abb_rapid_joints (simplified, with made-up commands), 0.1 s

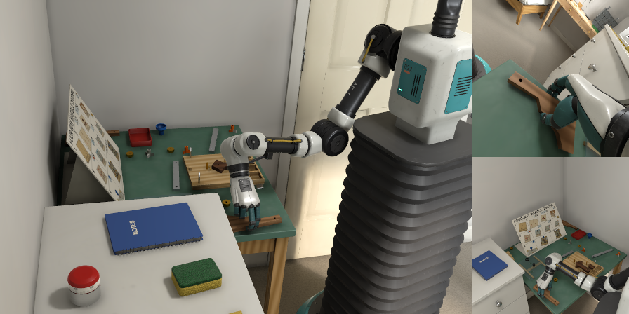R joints 25 0 78 37 -95 -76, 491 -128 19, 0 0 -100, 15 99 0, 41, tips 15 18 124, 24 74 125, 6 74 125, -10 41 58, -21 40 53. Torso joints 391. Base. Camera 1210 987 978, -45 -75 -49, -87 48 6
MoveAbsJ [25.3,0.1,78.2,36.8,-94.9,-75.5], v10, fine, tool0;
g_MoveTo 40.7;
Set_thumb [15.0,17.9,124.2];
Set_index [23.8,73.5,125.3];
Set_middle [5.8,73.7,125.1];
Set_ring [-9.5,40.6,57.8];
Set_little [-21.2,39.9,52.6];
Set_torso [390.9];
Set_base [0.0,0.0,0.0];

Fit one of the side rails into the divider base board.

MoveAbsJ [25.8,1.2,85.2,38.5,-100.9,-71.1], v300, fine, tool0;
g_MoveTo 25.8;
Set_thumb [16.2,38.0,120.1];
Set_index [22.9,63.8,123.6];
Set_middle [5.5,63.2,122.0];
Set_ring [-10.5,41.6,56.8];
Set_little [-21.2,40.9,51.6];
Set_base [-0.1,0.0,0.0];
